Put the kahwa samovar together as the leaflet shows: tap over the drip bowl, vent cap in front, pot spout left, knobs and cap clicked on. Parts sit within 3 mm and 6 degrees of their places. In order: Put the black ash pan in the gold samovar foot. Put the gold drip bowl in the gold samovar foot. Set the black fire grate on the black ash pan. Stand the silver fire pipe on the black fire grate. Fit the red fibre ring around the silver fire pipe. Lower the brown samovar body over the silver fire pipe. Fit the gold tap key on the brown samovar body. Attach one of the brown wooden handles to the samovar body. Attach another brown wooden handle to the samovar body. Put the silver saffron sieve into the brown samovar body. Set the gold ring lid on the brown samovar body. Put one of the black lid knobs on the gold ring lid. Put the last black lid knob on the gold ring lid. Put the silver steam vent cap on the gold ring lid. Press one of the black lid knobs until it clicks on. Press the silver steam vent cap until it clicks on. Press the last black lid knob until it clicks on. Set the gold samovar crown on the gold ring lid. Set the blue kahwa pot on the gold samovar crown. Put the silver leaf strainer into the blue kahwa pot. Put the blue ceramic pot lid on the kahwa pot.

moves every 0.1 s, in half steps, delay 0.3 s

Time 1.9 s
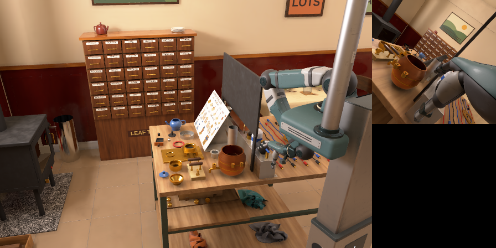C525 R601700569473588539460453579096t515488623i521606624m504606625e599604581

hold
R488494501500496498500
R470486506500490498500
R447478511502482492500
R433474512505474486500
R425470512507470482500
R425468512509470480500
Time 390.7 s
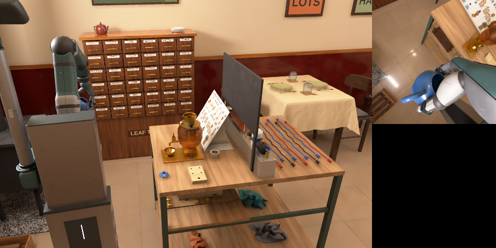C525 R346659651443580479575560526084t515500625i521600626m504597625e369563572

B462498561
R500498498 B459497565
B456497569
B454497573
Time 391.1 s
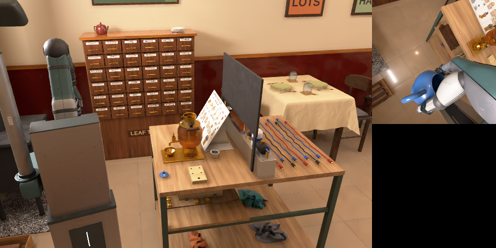C525 R332659632447580471571560537084t515500625i521600626m504597625e367563559

B451496576
Rt501510501i498494502m501495501 B449496581
B447496583
R502498498 B447496585
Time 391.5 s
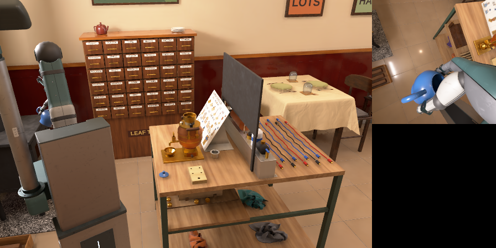C525 R318659603454580461562560550084t515500625i521600626m504597625e367563539

B446495588
B445495588
B444495587
B444495587
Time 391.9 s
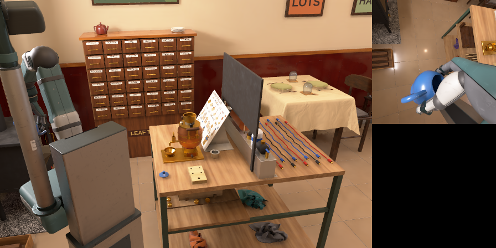C525 R309659561466580450546560566084t516499625i520600626m504596626e375563510

B445495587
B446495585
B447495583
B449496580
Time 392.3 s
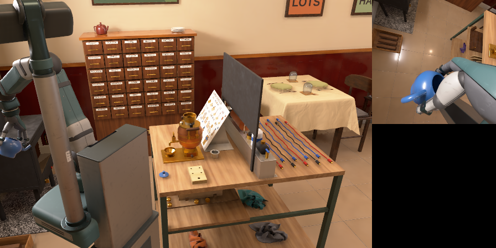C525 R310659525478580444530560574084t516499625i520599626m504596626e384563494

B451496576
B453496574
B455496572
Rt499512500i500494501m500497500 B458496566
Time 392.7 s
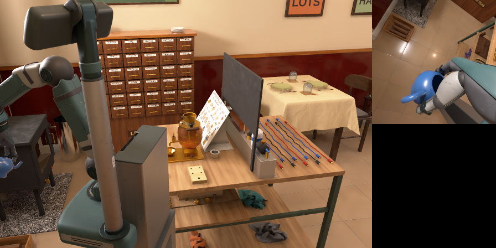C525 R321659489492580440511560579084t516499625i520599626m504596626e401563476

B461497560
B465497553
B468498548
R498500502 B472498541
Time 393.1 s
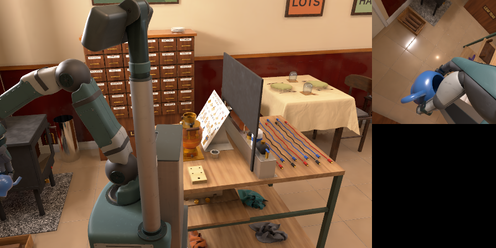C525 R337659460505580440494560580084t515498625i520599626m504596626e418563464

B476498534
Ri500496501m500499500 B481498528
R498500502 B485499522
B489499516
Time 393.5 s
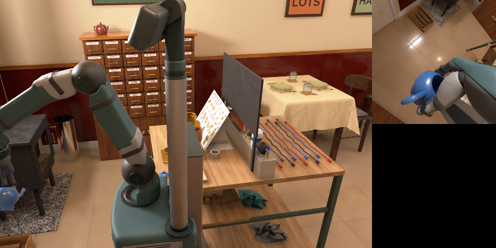C525 R351659443514580441483560578084t515498624i520598626m504595626e432563457

R500498504 B493499510
hold
hold
Rt502512501m500497500
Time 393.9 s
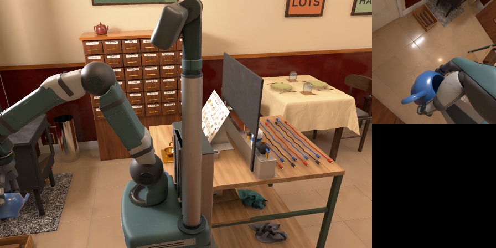C525 R358659437517580442478560577084t515499624i521599626m504596626e439563455

hold
hold
hold
hold
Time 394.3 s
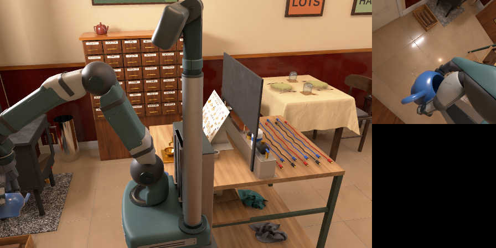C525 R358659437517580442478560577084t515499624i521599626m504596626e439563456

hold
B499500500
B496500500
B489500500
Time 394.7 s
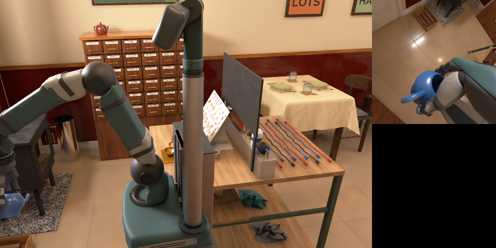C525 R358659436517580442478560577084t516499624i521599626m504596626e439563455

B481500499
Rt500513501 B473500496
B466501493
B460501493
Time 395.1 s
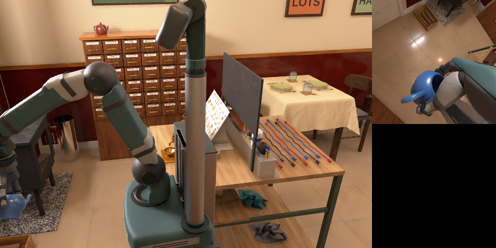C525 R361659435518580443477560576084t516499624i521599626m504596626e441563455

B453501494
B447501496
B442501496
B437502498
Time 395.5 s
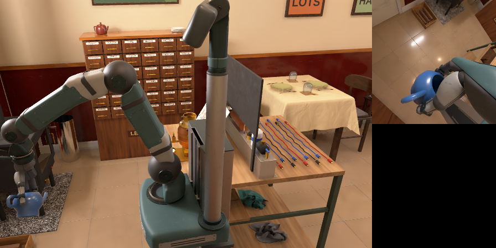C525 R375659438518580443477560576084t516499624i521599626m504596626e454563458

B433502499
B430502501
B427501503
B425501504
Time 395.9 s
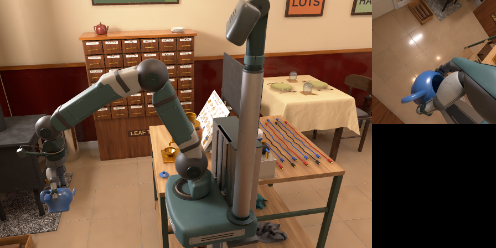C525 R399659444518580443477560576084t516499624i521599626m504596626e477563463

B425501505
B424501504
B424501505
B426501505
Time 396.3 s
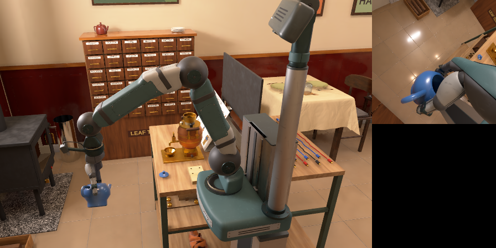C525 R429659450518580443477560576084t516499624i521599626m504596626e506563469

B429500506
B432500506
B435500504
B440500502
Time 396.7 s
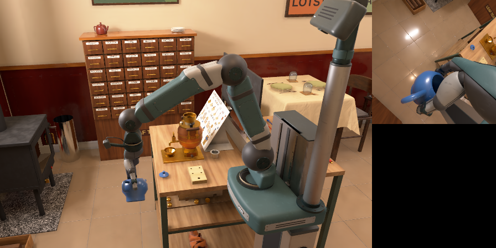C525 R460659456519580443476560576084t516499624i521599626m504596626e537563476

B445500503
Rt499513501i500496501 B451500503
B457500502
B463500502
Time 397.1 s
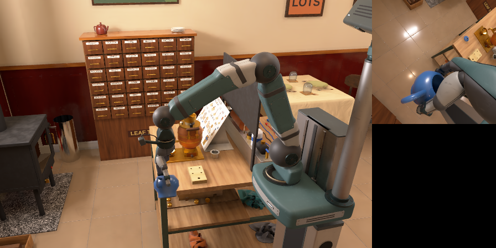C525 R486659461519580443475560576084t516499624i521599626m504596626e563563482

B470500501
B478500501
B486500500
B493500500
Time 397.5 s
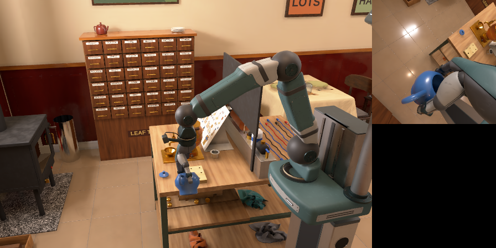C525 R504659464520580443475560576084t514499624i521600626m504596626e584563486

B498500496
B500500488
B501500478
B500500469
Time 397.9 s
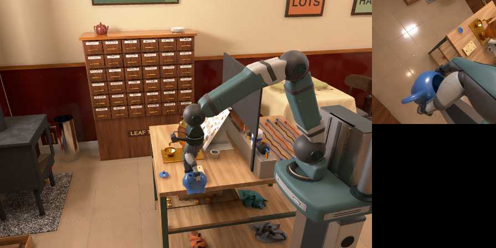C525 R508659465520580443475560576084t514499624i521600626m504596626e588563487

R500498502t501512501i500495501 B500500460
R500498502 B500500452
B500500445
R500500502 B500500438
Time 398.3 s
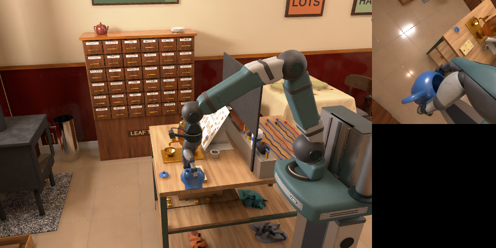C525 R506659473516580442480560577084t514499624i521600626m504596626e588563489

R500500502 B500500432
B500500426
R500500502 B500500422
Rt502513501 B500500418
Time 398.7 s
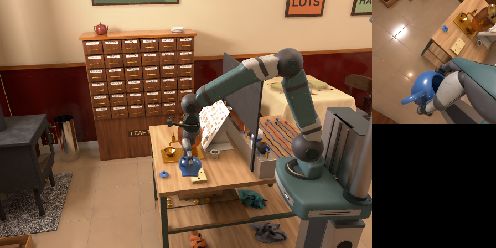C525 R504659497505580440495560580084t515499624i521599626m504596626e587563499

R502498502 B500501415
B500501414
B500501414
B500501415
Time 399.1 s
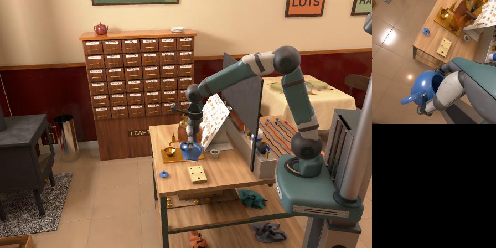C525 R507659523493580440511560579084t515499624i521599626m504596626e588563506

B500501416
B500501419
B501501423
B501501428
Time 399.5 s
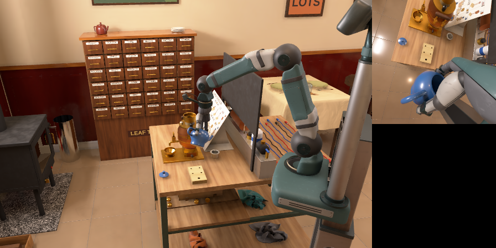C525 R520659556477580444532560573084t516499624i521599626m504596626e594563519

B500501434
B500501440
R500498498 B500501448
B501501455
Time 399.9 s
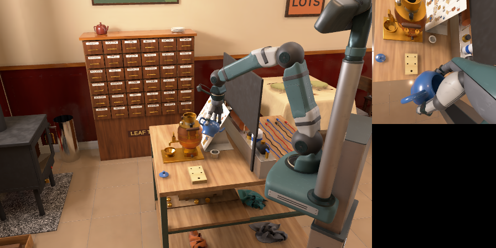C525 R533659576467580450545560566084t516499624i521599626m504596626e598563525

B500501464
B500501473
R500498498 B500501482
R498498498
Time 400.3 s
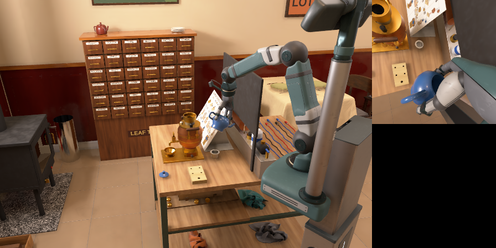C525 R545659590460580455554560558084t516499624i521599626m504596626e603563529

hold
hold
hold
hold
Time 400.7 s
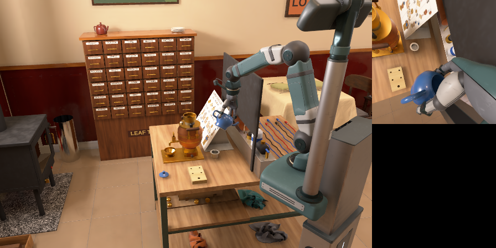C525 R550659593458580457557560556084t516499624i521599626m504596626e605563531

R487498515502496502500 B500500500
R474496531506490504500
R466494540508480506500
R464494542510472507500
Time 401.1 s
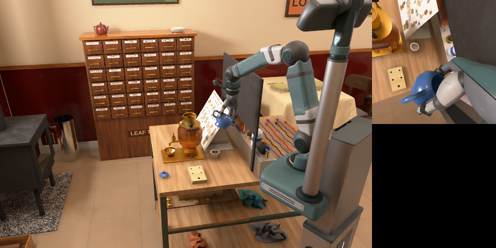C525 R549659593458580457557560556084t516499624i521599626m504596626e605563531

R466492542512468507500
R466494540514466507500
R468496538516466507500
R470496534516466505500
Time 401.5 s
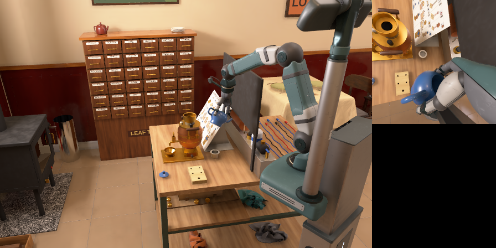C525 R542658601462581455545558568084t516499624i521599626m504596626e601565535

R472494533516466505500
R472494531516466505500
R472496529516466503500
R472496529516466503500
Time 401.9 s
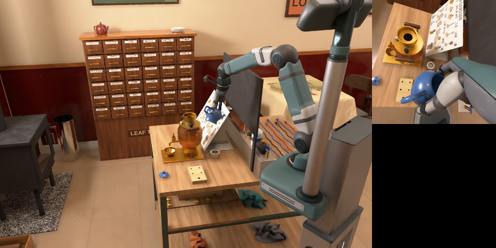C525 R536657609470584455524552582084t516499624i521599626m504596626e598568540

R472496529516468503500
R472496529518468501500
R472496529518468501500t500514501i499496501
R472498529518468499500
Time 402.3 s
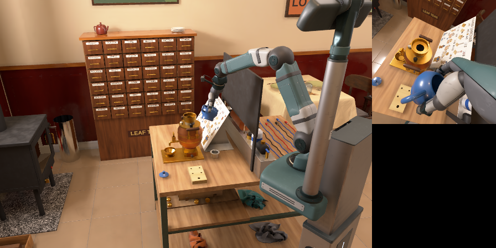C525 R530656616480589460499541591084t516499624i521599626m504596626e595571543

R472496531518468499500
R472496531520468499500
R472498531520468499500
R470498530520468499500
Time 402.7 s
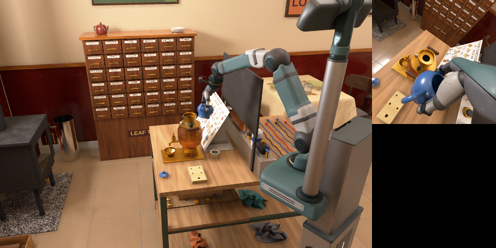C525 R525656623489594468477529593084t515499625i521599626m504596626e592573546

R468498532520468497500
R466500534520470497500
R466500536522470497500
R464502536522470495500
